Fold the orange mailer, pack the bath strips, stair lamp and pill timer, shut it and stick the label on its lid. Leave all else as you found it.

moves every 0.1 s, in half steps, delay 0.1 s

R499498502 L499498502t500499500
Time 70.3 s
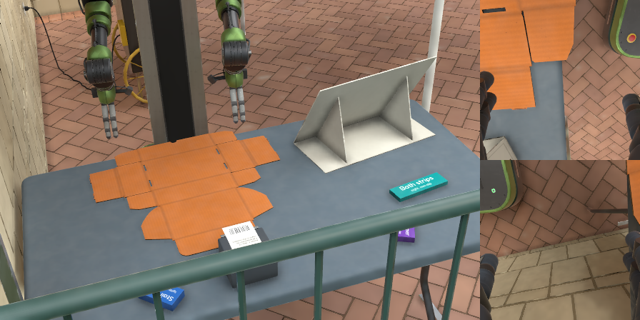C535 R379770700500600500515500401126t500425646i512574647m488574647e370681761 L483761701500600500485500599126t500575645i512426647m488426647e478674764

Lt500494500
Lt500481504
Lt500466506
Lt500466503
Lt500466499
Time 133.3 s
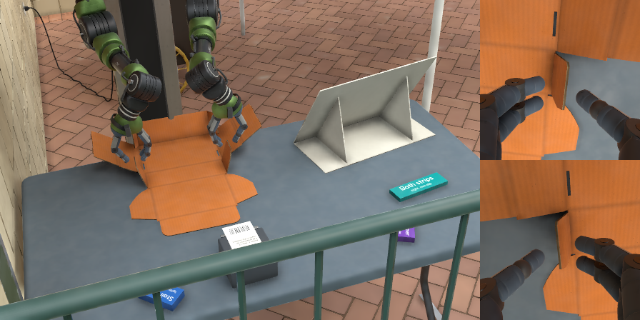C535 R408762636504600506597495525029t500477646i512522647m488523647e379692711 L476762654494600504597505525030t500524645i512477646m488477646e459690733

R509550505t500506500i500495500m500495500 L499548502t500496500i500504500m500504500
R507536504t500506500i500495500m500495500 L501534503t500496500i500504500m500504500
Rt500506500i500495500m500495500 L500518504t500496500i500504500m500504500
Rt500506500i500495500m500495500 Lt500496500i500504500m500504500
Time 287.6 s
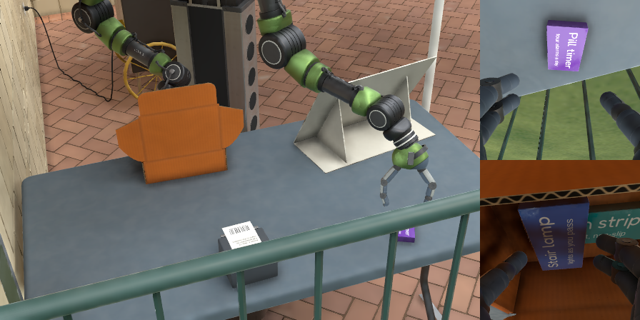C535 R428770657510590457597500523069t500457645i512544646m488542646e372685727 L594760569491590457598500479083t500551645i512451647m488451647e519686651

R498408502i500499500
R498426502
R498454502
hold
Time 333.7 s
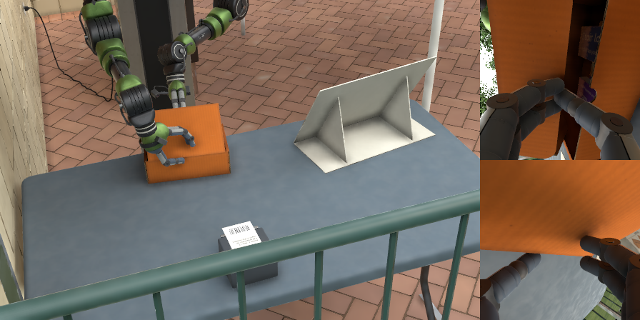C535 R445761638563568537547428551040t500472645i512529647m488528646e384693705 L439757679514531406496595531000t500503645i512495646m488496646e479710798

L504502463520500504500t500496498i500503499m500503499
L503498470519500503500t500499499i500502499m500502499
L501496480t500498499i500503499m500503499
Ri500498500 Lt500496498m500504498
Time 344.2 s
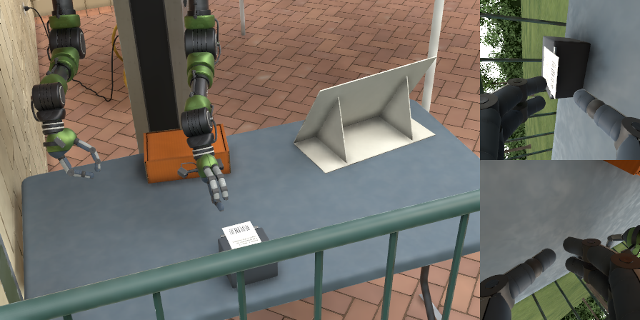C535 R384754609568570478570448550008t500487646i512512647m488512646e351706716 L474762578531531410490595529028t500523646i512478647m488478647e458707708

L539516465
hold
L509502495
hold
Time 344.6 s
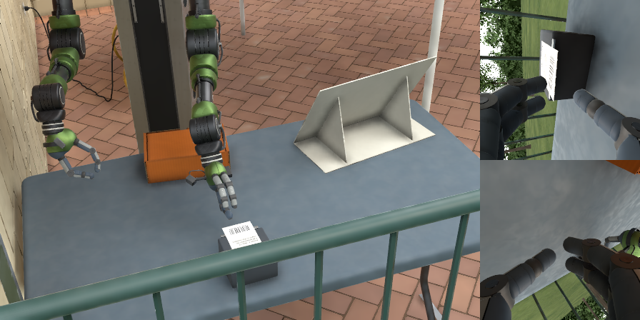C535 R384754609568571479570448550008t500487646i512512647m488512646e351706716 L479764573531531410490595529028t500523646i512478647m488478647e460705701

hold
hold
hold
hold
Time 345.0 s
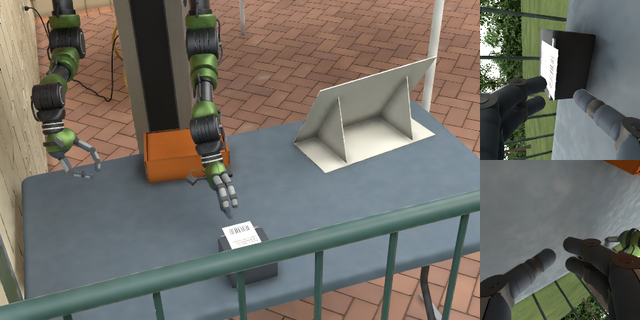C535 R384754609568570478570448550008t500487646i512512647m488512646e351706716 L480764573531531410490595529028t500523646i512478647m488478647e460705701

hold
L498496502
hold
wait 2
L504500484t500498499i500501500m500502499
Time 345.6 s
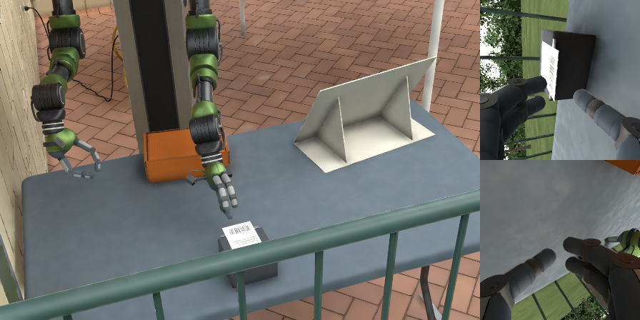C535 R384754609568570478570448550008t500487646i512512647m488512646e351706716 L479764573531531410490595529028t500523646i512478647m488478647e460705701

L510502469t500495498i500503499m500505498
L516502456t500499500i500501500m500502500
L516506454t500497499i500502499m500503499
L517504452t500494499i500504499m500504499
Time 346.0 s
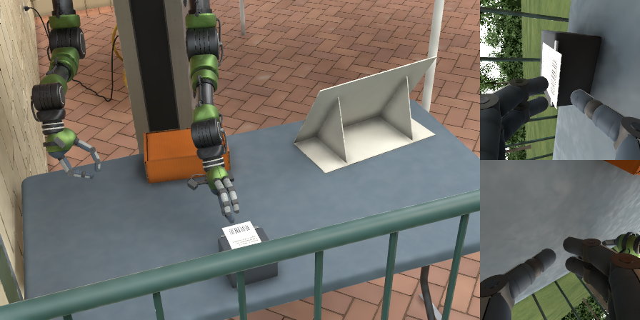C535 R384754609568570478570448550008t500487646i512512647m488512646e351706716 L481765568531530410490595529023t500520645i512480646m488481646e460702696

L516504456t500499501i500502501m500501501
L512502469t500500501i500500501m500500501
Lt500503501i500500501
hold
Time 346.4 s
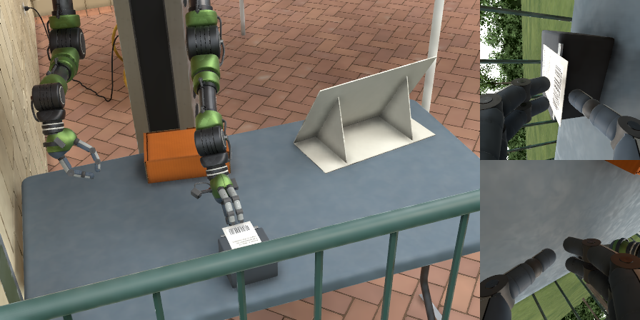C535 R384754609568571478570448550008t500487646i512512647m488512646e351706716 L484766560531530410490595529019t500518645i512481647m488482647e462696685

hold
hold
L498496502500498500500
hold
hold
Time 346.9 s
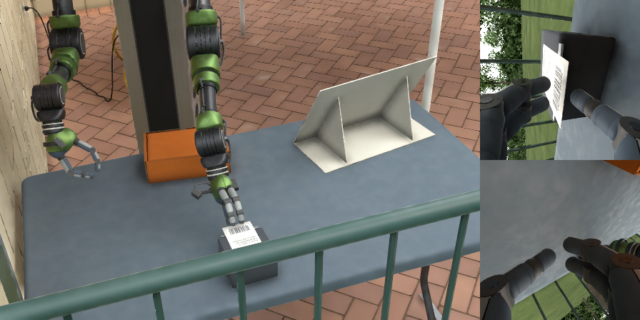C535 R384754609568570478570448550008t500487646i512512647m488512646e351706716 L484766560531531410490595529020t500519645i512482647m488482647e462695684

hold
Lt500495500i500505500m500505500
hold
Lt500495500i500506500m500505500
Lt500495500i500506500m500505500
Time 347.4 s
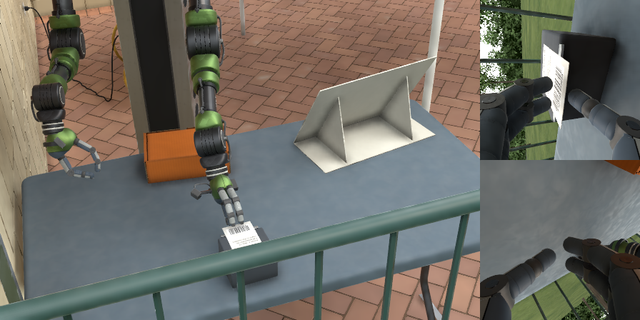C535 R384754609568570478570448550008t500487646i512512647m488512646e351706716 L484766560532531410490595529014t500516645i512485647m488485647e462695683

Lt500495500i500506500m500505500
Lt500495500i500506500m500505500
Lt500495500i500506500m500505500
Lt500495500m500505500
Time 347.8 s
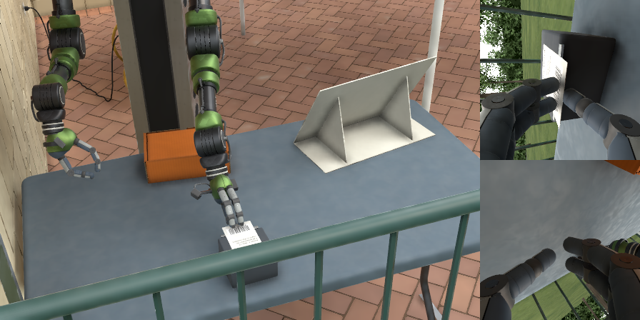C535 R384754609568570478570448550008t500487646i512512647m488512646e351706716 L484766560531531410490595529002t500510645i512492647m488491647e462695683

Lt500498499i500503499m500502499
Lt500495497i500505497m500504498
Lt500492495i500507495m500506496
Li500507496m500505497
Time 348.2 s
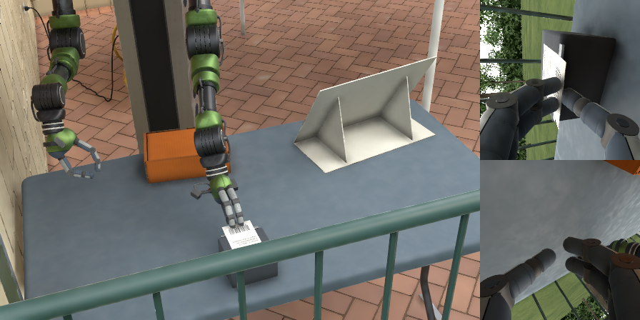C535 R384754609568570478570448550008t500487646i512512647m488512646e351706716 L484766560531530410490595529000t500509646i512493647m488493647e462695683

L499498504t500492496i500508497m500506497
Lt500492497
L499492510
L496484518t500493497
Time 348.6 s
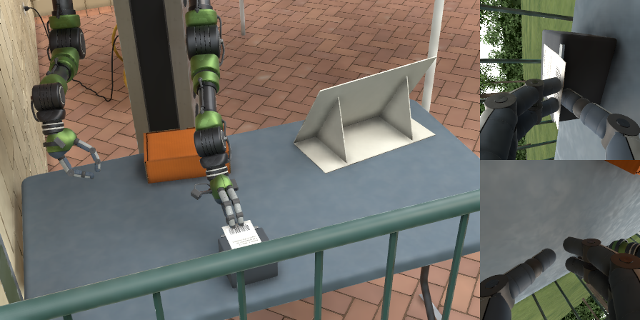C535 R384754609568570478570448550008t500487646i512512647m488512646e351706716 L484766560531530410490595529000t500508645i512493647m488493646e462695683

L493476525
L490470531m500506498
L490464529
L490466527
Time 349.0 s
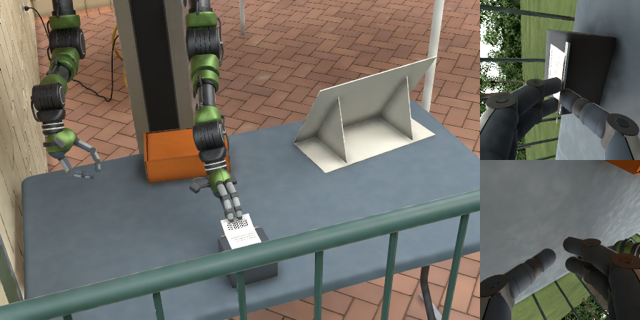C535 R384754609568570478570448550008t500487646i512512647m488512646e351706716 L483762563531531410490595529000t500507644i512494647m488493646e461699689

L490470529
L487470533
L487468537
L486466541
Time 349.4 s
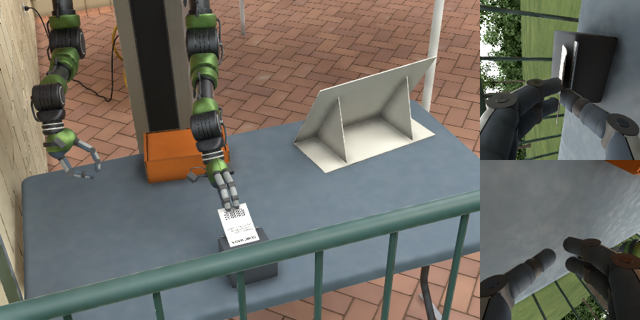C535 R384754609568570479570448550008t500487646i512512647m488512646e351706716 L481757568531531410490595529000t500507644i512494647m488494646e460703697

L489472535
L493484523
hold
hold
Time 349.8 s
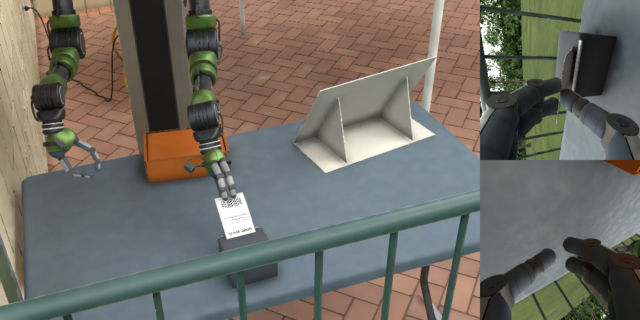C535 R384754609568570478570448550008t500487646i512512647m488512646e351706716 L479753573531531410490595529000t500507644i512494647m488494646e460706704

hold
hold
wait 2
L500496502
hold
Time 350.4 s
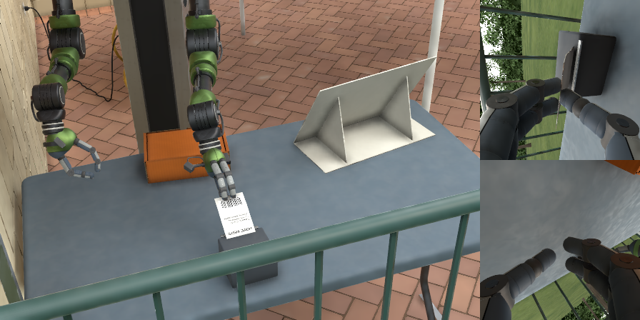C535 R384754609568570478570448550008t500487646i512512647m488512646e351706716 L479753573532531410490595529000t500507644i512494647m488494646e460706704

hold
R535494525506500499500 L499464504
R572488550512500498500 L499434510502500500500
R599484570517500496500 L502432545514498504500
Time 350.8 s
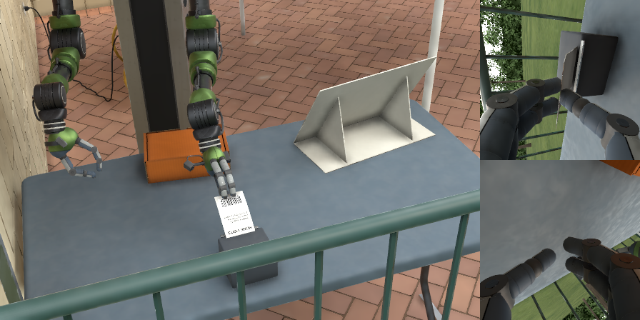C535 R386754611568571480570447549008t500487646i512512647m488512646e351706716 L479751573531531410490595529000t500507644i512494647m488494646e460706704

R609482575519500496500 L506452586525496505500
R609484577521502497500 L506472616530496504500
R609484575521500495500 L503480628528498502500
R609484575521500495500 L498482631525500497500
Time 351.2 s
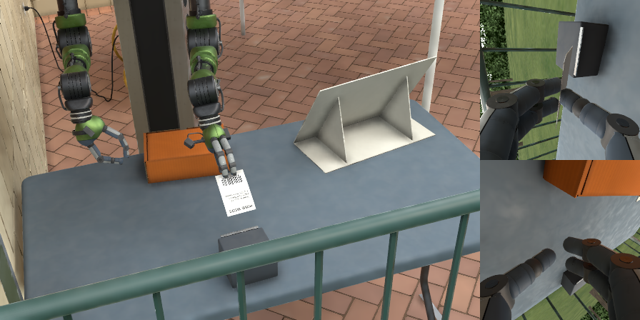C535 R405752623569571487569441542008t500487646i512512647m488512646e356707721 L480743587532543416487590541000t500507644i512494647m488494646e459708712

R609484575519500495500 L494482632519500496500
R609484575519500496500 L488482632515502496500
R609484575519500496500 L484482631513502496500
R609484575521500497500 L478482630511504495500
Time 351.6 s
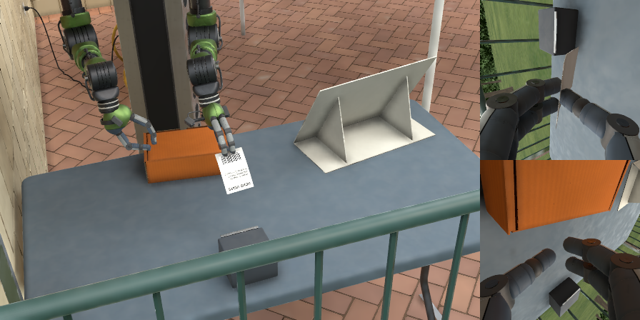C535 R423749636571571494568435535008t500487646i512512647m488512646e360707723 L479740609532551420489585551000t500507644i512494647m488494646e459712727

R601484572519500495500 L474484630509506495500
R572488552515500496500 L466486629506508497500
L459490626504508499500
L447494620504508503500
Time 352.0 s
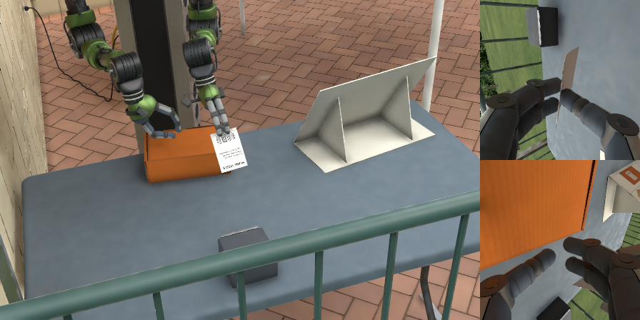C535 R439747646572569501566431528008t500487646i512512647m488512646e365707724 L474738631530555422493583555000t500507644i512494647m488494646e458712746

L438498617503510505500
L431504610503510506500
L423510605505512509500
L418518600505512511500
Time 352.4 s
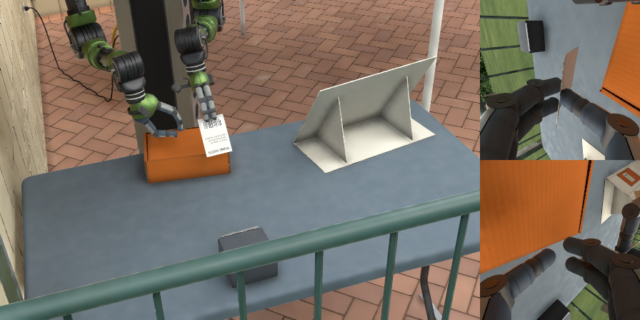C535 R439747647572569502566430527008t500487646i512512647m488512646e365707724 L464738650525557422494582557000t500507644i512494647m488494646e461708766

L413524593504512513500
L408528586504512513500t500494498m500507497
L409530578502510512500
L434522556503508510500
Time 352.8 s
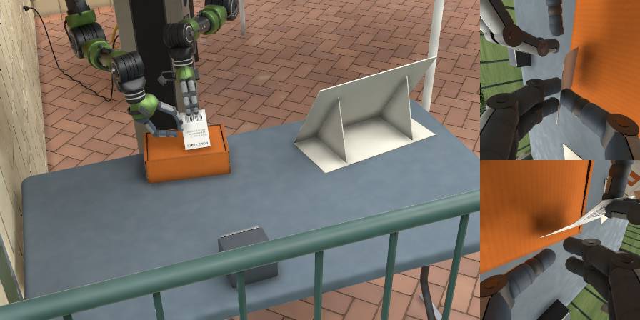C535 R439747647572569502566430527008t500487646i512512647m488512646e365707723 L449742665515560422492580560000t500507645i512494647m488494646e473703777

R500498502
hold
L495500503
hold
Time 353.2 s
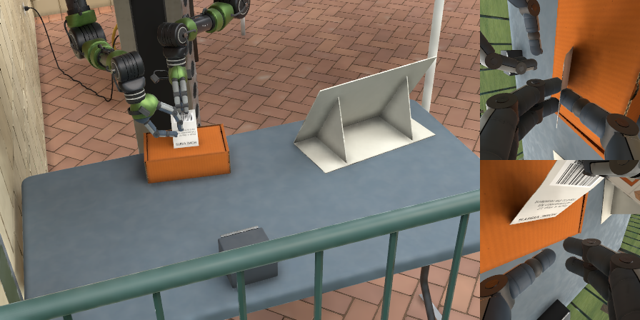C535 R439747647572569502566430527008t500487646i512512647m488512646e365706723 L442744670511562422491579561000t500507645i512494647m488494646e481700777

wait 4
R497500504
hold
hold
hold
L498516502
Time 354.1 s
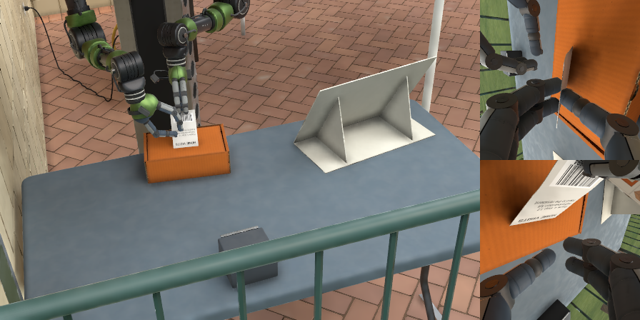C535 R439747647572569502566430527008t500487646i512512647m488512646e365707724 L442745670511562422491579561000t500507645i512494647m488494646e481700777

L498534502
L498548502
R502500502 L497552504
R517512510 L497552504
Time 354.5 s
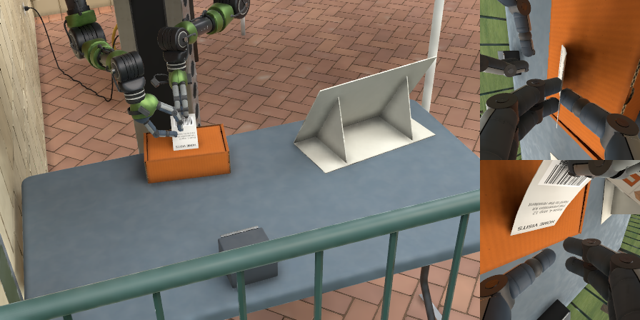C535 R439747647572569502566430527008t500487646i512512647m488512646e365707724 L442749670511562422491579561000t500507645i512494647m488494646e481701777

R534528521 L497550504
R537546523 L498534502
R532556520 L498518502
R520556513
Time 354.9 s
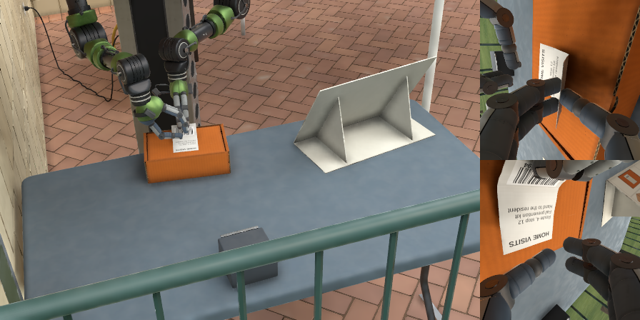C535 R444751649572569502566430527008t500487646i512512647m488512646e367707724 L442757670511562422491579561000t500507645i512494647m488494646e481701777

R513550508
R510546503
R508542503
R506532503
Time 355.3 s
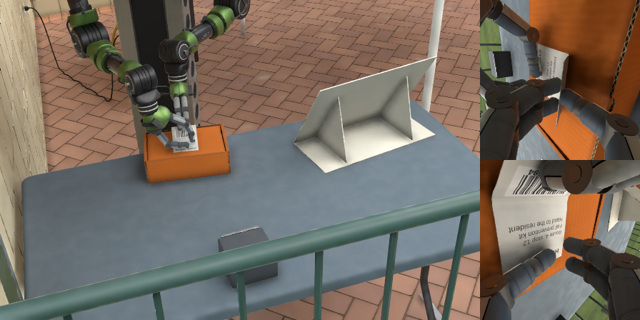C535 R447760650572569502566430527006t500489645i512512647m488512646e368706724 L442758670511562422491579561000t500507645i512494647m488494646e481701777

Rt500493503
R503516506t500488505
Rt500484506
Rt500482507
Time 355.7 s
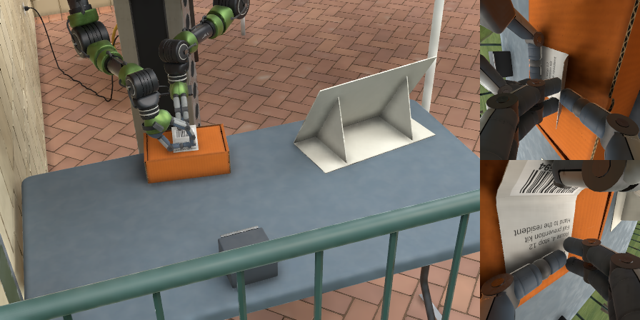C535 R447762650572569501566430528000t500498641i512512647m488512646e368706724 L442758670511562422491579561000t500507645i512494647m488494646e481701777

Rt500480507
Rt500478508
Rt500476508
Rt500474508
Rt500472509
Rt500471509 Lt500497499i500503499m500503499
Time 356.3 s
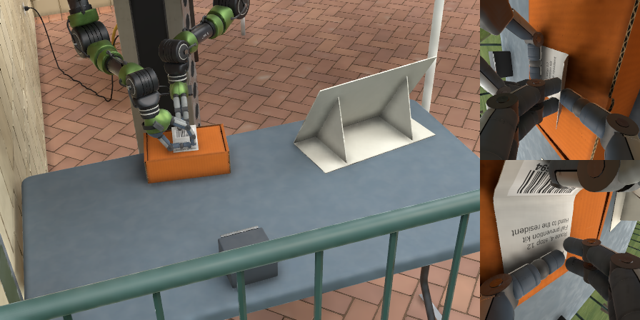C535 R447762650572569501566430528000t500496641i512512647m488512646e368706724 L442758670511562422491579561000t500508645i512494647m488494646e481701777

Rt500469509 Lt500499500i500499500m500500501
Rt500468508 Lt500502500i500498500m500498500
Rt500467508 Lt500503500i500497500m500497500
Rt500466508 Lt500504500i500496500m500496500
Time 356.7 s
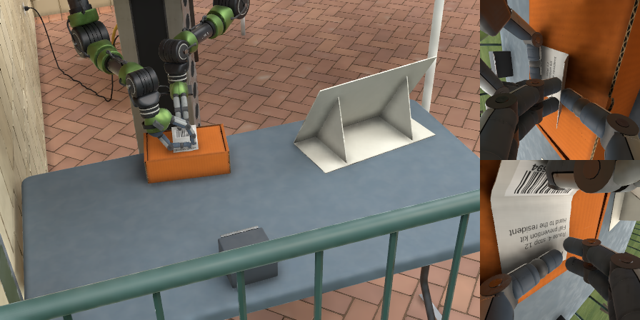C535 R447761650572569501566430528002t500494643i512512647m488512646e368706724 L442758671511562422491579561000t500508645i512493647m488493647e481701777

Rt500465508 Lt500507500i500492500m500493500
Rt500464507 Lt500507500
Rt500464507 Lt500506500
Rt500463507 Li500498500
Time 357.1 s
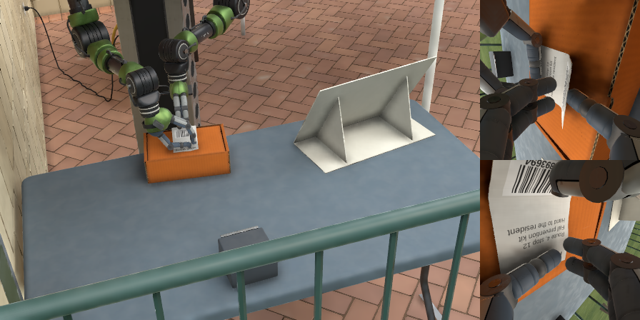C535 R448761650573569501566430528003t500492643i512512647m488512646e368706724 L442758671511562422491579561012t500516646i512487647m488487646e481701777

Rt500463507 Lm500499500
Rt500462506
Lt500500499
L499500504
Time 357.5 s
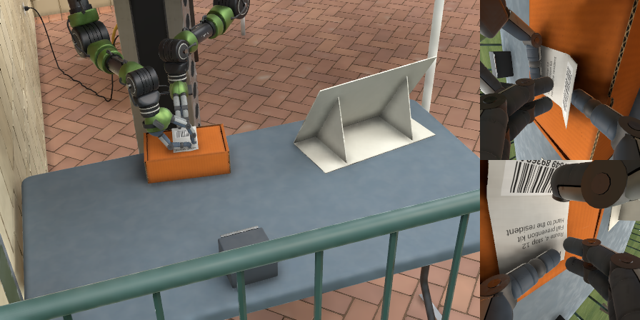C535 R448761650573569501566430528004t500491644i512512647m488512646e368706724 L442758671511562422491579561017t500519646i512485647m488485646e481701777

L498500516t500499499
L496500528t500498500
L495498536t500497499
Rt500463507 L494498544t500496499
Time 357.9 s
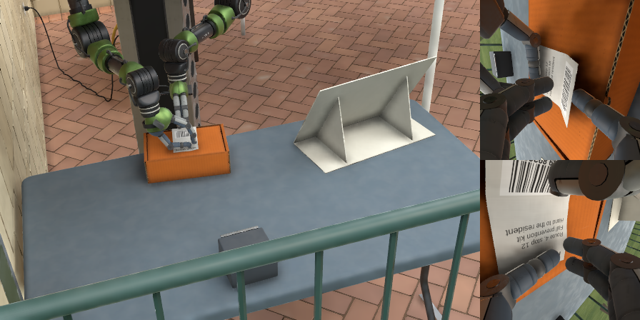C535 R448761650573569501566430528004t500491643i512512647m488512646e368706724 L441758672511561422491579560018t500520646i512485647m488485646e483700777

L493496550t500496498
L494496546
L495500536t500499500
L497502524
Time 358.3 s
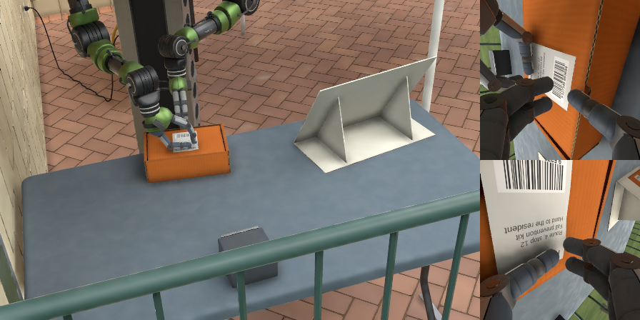C535 R448760650573569501566430528005t500490644i512512647m488512646e368706724 L440758679511561422491579561014t500516645i512485647m488485646e491697777

L498502514
hold
hold
hold
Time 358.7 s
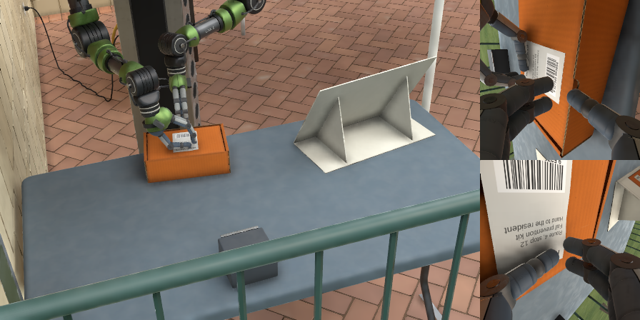C535 R448760650573569501566430528005t500490644i512512647m488512646e368706724 L440758683511561422491579561014t500516645i512485647m488485646e495696776

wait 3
L501502494
L501504492
hold
hold
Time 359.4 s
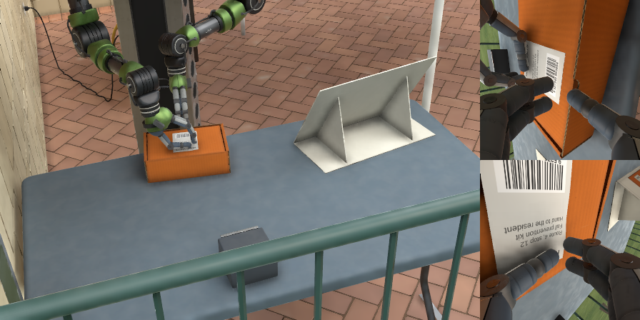C535 R448760650573569501566430528005t500490644i512512647m488512646e368706724 L440758682511562422491579561014t500516645i512485647m488485646e495696776

hold
R497490504 L524500530
R497456504 L548500563
R495454503 L566500590
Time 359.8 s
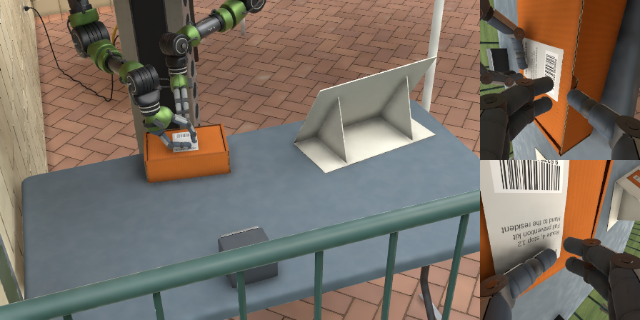C535 R448759651573569501566430528011t500484647i512512647m488512646e368706724 L442758685511562422491579561014t500516645i512485647m488485646e495696776

R495472503500500502500t500476502 L568500594
R492490503490504511500t500489500 L549500567
R486500502481510522500t500499500 L527500536
R482504502474514531500t500506499
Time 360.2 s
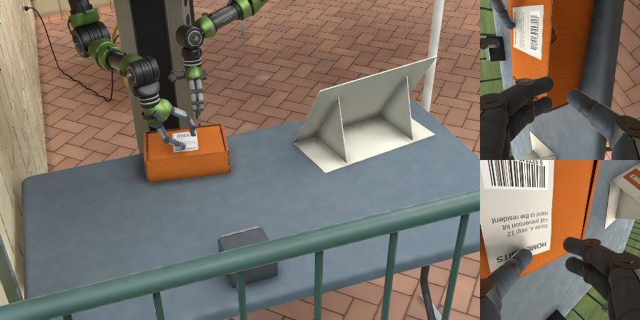C535 R447754651570572499569433528034t500461650i512512647m488512646e368706724 L452759698511562422491579561014t500516645i512485647m488485646e514683777

R481504504469516534500t500512499
R483504504469516536500t500519497
R484504502467516536500t500519496
R484506502469516536500t500514497
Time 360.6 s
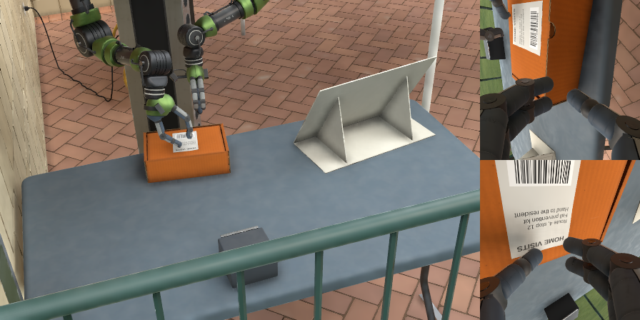C535 R444755650553582480583454531019t500476648i512512647m488512646e369707729 L453759699511562422491579561014t500516645i512485647m488485646e516682776

R484510502469516532500
R490528501479510523500t500503499
R496546499488506513500
R500542500
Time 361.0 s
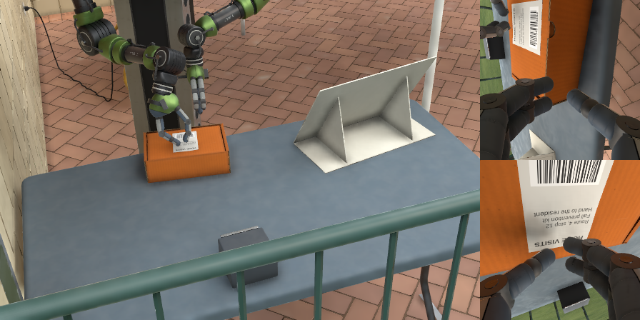C535 R442758650537586463592474530009t500487646i512512647m488512646e371707731 L453759699511562422491579561014t500516645i512485647m488485646e516682776

hold
R500516502
R500510502t500497502
R497488504
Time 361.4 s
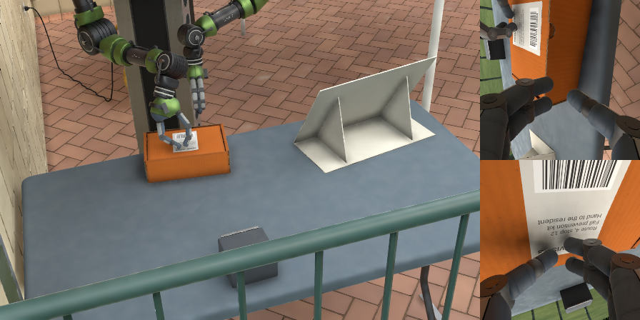C535 R442761650535585461592475530006t500489644i512512646m488512646e372707731 L453759699511562422491579561014t500516645i512485647m488485646e516682776

R501466506t500499501i500498500m500498500
R521464507t500498501i500499500m500499500 L498498500
R541478508
R539516507i500501500m500501500
